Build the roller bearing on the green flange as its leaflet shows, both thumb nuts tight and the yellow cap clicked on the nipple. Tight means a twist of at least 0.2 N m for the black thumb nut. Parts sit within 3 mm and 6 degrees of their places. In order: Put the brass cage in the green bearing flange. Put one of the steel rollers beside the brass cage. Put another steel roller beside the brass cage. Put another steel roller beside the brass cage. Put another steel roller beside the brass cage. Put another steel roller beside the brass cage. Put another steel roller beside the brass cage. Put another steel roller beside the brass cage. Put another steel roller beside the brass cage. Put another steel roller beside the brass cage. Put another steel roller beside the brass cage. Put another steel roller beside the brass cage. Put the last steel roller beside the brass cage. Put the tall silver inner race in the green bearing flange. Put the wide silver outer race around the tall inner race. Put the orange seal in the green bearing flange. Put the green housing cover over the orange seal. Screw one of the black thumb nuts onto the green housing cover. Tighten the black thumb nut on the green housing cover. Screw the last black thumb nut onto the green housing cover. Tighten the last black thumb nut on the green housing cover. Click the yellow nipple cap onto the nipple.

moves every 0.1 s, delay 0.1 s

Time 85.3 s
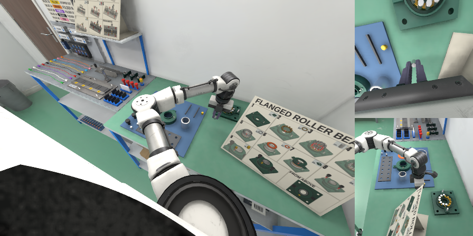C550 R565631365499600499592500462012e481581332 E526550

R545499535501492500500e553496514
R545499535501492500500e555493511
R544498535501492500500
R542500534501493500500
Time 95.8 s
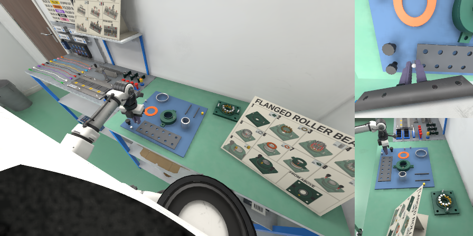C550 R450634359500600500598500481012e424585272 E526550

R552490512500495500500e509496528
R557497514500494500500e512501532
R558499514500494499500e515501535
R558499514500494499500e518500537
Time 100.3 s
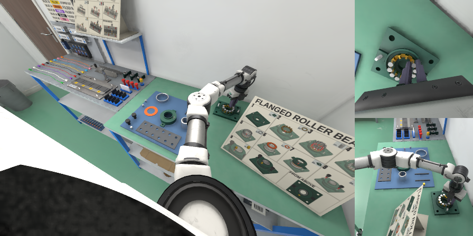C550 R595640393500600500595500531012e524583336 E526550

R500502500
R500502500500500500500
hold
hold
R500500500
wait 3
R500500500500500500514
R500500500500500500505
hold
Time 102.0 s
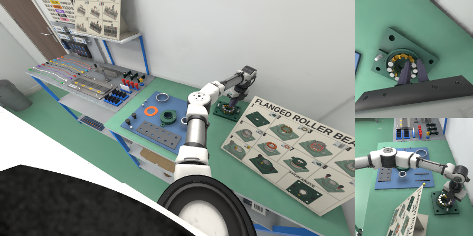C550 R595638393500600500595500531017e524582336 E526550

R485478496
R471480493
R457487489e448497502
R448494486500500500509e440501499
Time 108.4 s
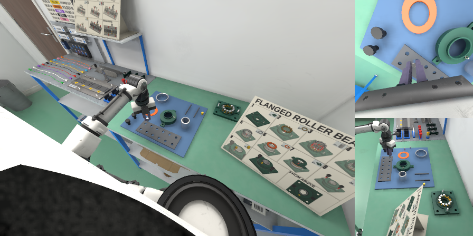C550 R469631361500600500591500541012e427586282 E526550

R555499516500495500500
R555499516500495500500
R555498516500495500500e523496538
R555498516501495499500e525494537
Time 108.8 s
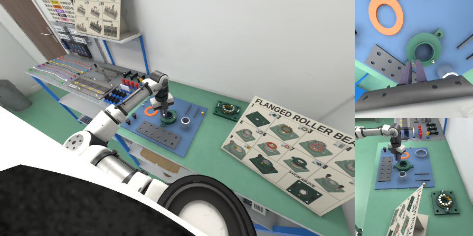C550 R492631367500600500588501548012e436586298 E526550

R555498516501495499500
R555499516500494500500
R555498516500494500500
R554498516500495500500
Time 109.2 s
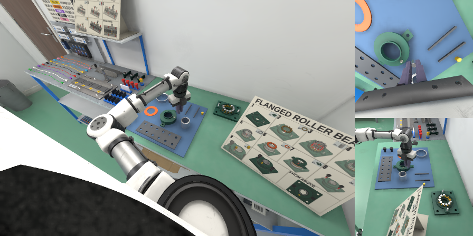C550 R512630373499600500584501554012e449584313 E526550

R554498516500495499500e539495532
R555499516501495500500e540494529
R555499516501495500500e544495528
R555498516501495500500e545495525
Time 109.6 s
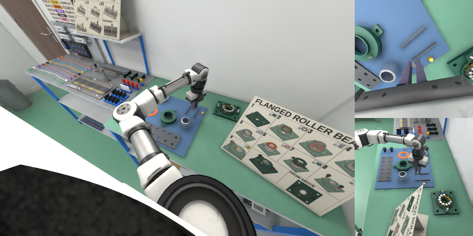C550 R538629380499600500579501561012e466583326 E526550

R554498516500495499500
R555498516500495500500
R555498516501495500500
R555499516501495500500
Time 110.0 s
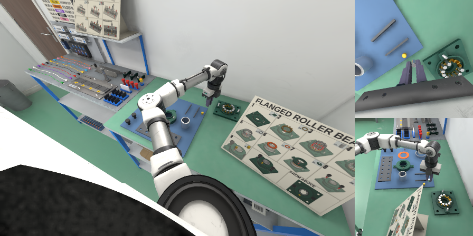C550 R558628386499600499575501566012e488581334 E526550

R554499516501494499500e556494511
R554499516501494500500e559491507
R552502516501495500500e560492503
R548507514500496500500
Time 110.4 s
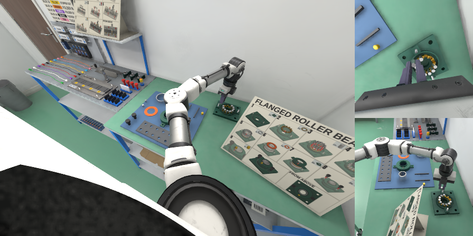C550 R583628393499600500569501572012e512579337 E526550

R532512510
R516515505501499499500
R504511503
hold
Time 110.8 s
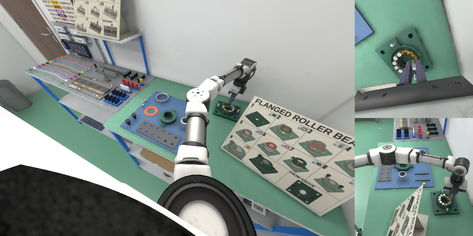C550 R592633395500600500567500574012e523580336 E526550

hold
hold
hold
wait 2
R499501500
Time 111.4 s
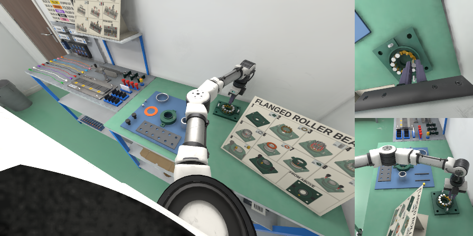C550 R592633396500600500567500574012e523580336 E526550

R499502500
R500504500
R500506500
R500506500
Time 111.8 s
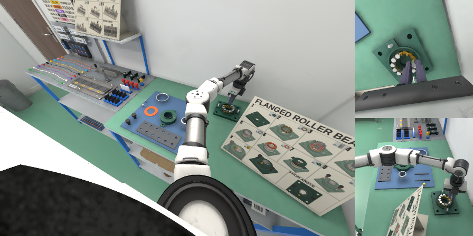C550 R592635396500600500567500574012e523581336 E526550

R499506500
R499506500
R500507500
R500506500
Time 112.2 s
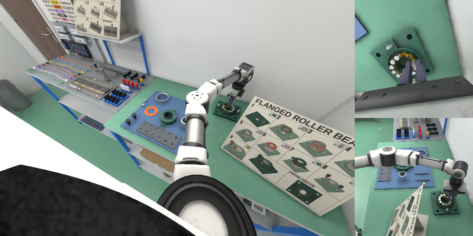C550 R592637396500600500567500574012e523583336 E526550

R500506500
R500505500
R500505500
R500504500
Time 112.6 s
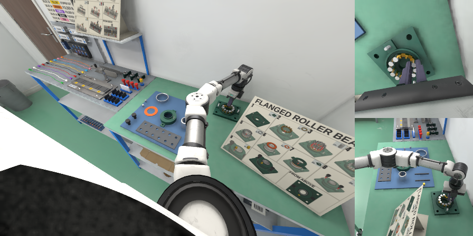C550 R592640396500600500567500574012e523584336 E526550

hold
hold
R500500500
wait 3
R500500500500500500515
R500500500500500500506
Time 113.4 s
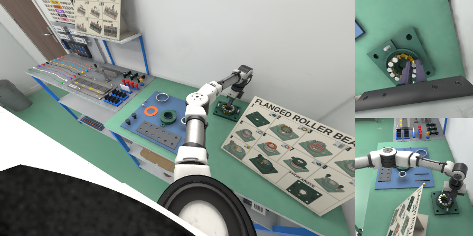C550 R592640396500600500567500574012e523584336 E526550

hold
hold
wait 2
R500499500
R500493500
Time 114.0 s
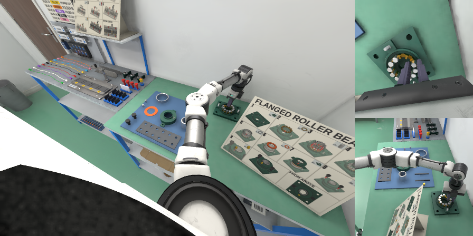C550 R592640396500600500567500574018e523584336 E526550

R498486500
R488481500
R475482500
R460488501
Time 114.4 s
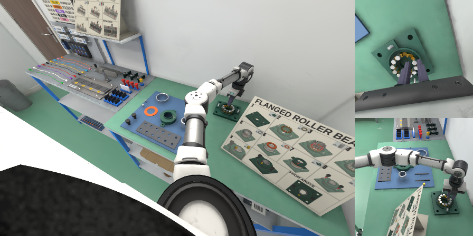C550 R587633396500600500567499574018e517581337 E526550

R450495500500500500508e451498501
R444499500
R444500500
R444500500
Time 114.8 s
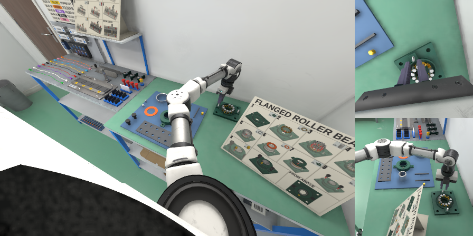C550 R568632396500600501567499574018e497582336 E526550

R444501501e457502491
R444501501e457499488
R444500500
R444500500
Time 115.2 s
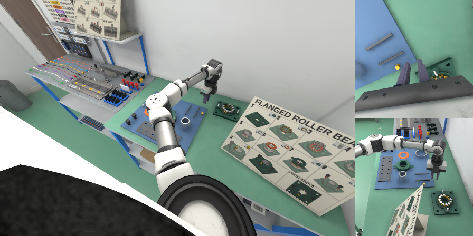C550 R542632396500600501567499574026e478583331 E526550

R445500500
R444501500
R444501500e469500483
R444501501e471497483
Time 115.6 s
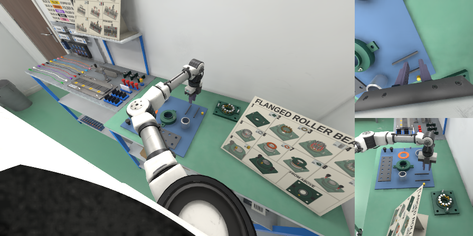C550 R519632396500600500567499574026e464585324 E526550

R445500501e472497481
R444501500e474500481
R444499500e476499481
R444501500e480500484
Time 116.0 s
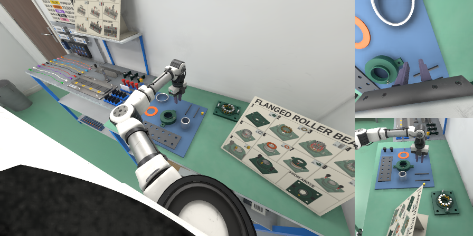C550 R499633397501600500567499574026e453584317 E526550

R444500501e482499484
R444501500e483498484
R444501500e485498485
R444501500e488499488
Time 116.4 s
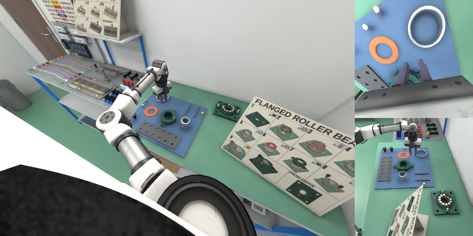C550 R476633397501600500567499574026e446583310 E526550

R445500501e491498491
R446501500e492497491
R450502500e495498496
R463505500500499501500e497498497
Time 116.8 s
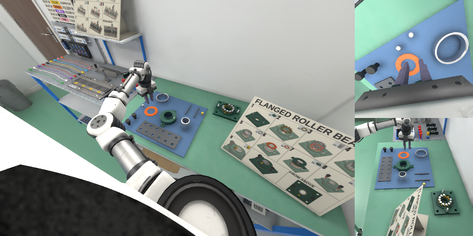C550 R453633397501600500567499574026e443583307 E526550

R478506501e499499498
R491504501e500501499
R497502500
hold
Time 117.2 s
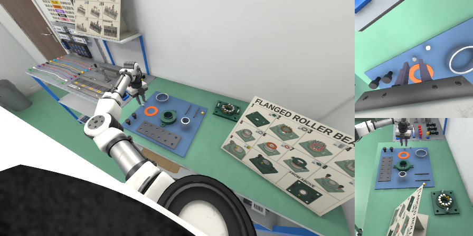C550 R445635397500600500567500575026e443583307 E526550

hold
hold
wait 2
R501506501
R501513502
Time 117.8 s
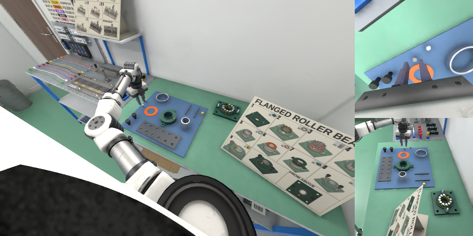C550 R445636398500600500567500575026e443583307 E526550

R501518502
R500516501
R500511500
hold
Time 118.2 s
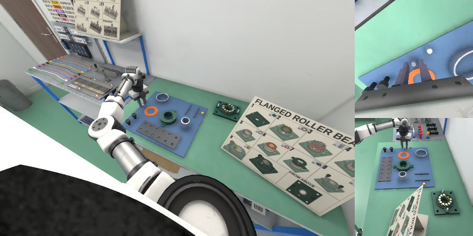C550 R445642398500600500567500575026e444587307 E526550

hold
hold
R500499500500500500483
hold
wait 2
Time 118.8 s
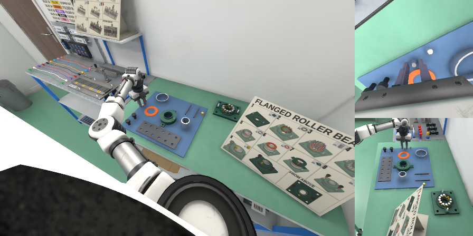C550 R445642398500600500567500575026e444587307 E526550

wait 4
R500500500500500500496
hold
hold
R501493500
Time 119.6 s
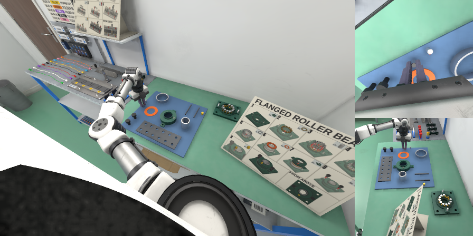C550 R445642398500600500567500575012e444587307 E526550

R504486500
R518482500500498500500
R535484500500496500500e502492504
R549489500500495500500e504495505
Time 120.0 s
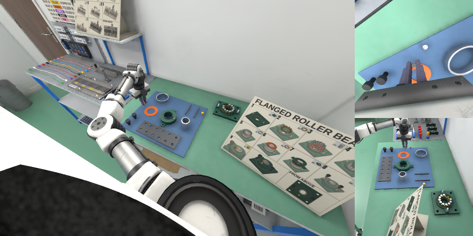C550 R455635398500600500564500577012e444584308 E526550

R555494500500495500500e507498508
R557497500500494499500e510502511
R558498500500494499500e512502512
R558498500500494499500
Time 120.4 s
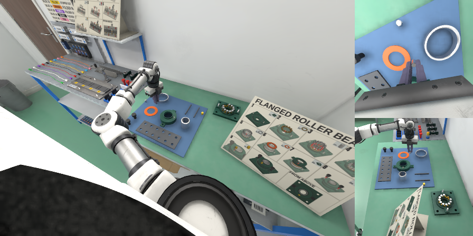C550 R475634398500600500558500581012e447584311 E526550

R558498500500494500500
R557498500500494500500
R558498500500494500500e522500518
R558498499500494499500e523497518
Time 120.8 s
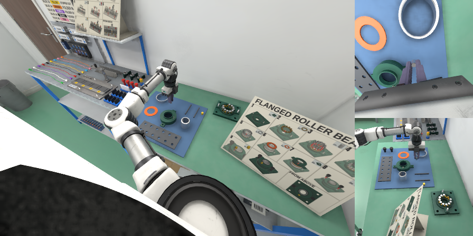C550 R499633397500600500551500586012e455585318 E526550

R558497500500494499500e526496519
R557498500500494500500
R557498500500494500500
R557498499500494500500
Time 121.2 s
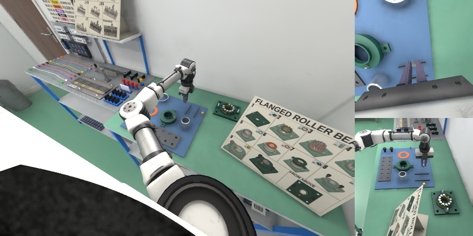C550 R526632397500600500542500591012e467584326 E526550

R557498500500494499500e535497517
R558498500500494499500e540495518
R558497500500494500500e541496515
R558498499500494500500e544498514
